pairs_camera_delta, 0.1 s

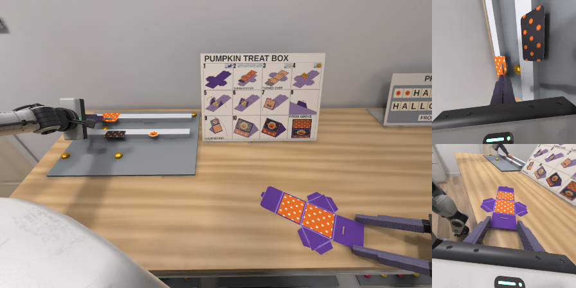R 345 215 475, -73 9 68, 51 -59 63, 75. L -455 -98 778, -2 -14 99, 1 99 14, 0. Base. Head 31 43. Camera 499, 0 -73 -68

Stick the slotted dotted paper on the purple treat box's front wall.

R: position x=+0 y=+0 z=+0 grip=-5 | L: position x=+0 y=+0 z=+1 rotation rx=+0.0 ry=-1.0 rz=+1.1 | base forward=+0 left=+0 turn_left=+0.0 | head pan=-0.1 tilt=+0.0
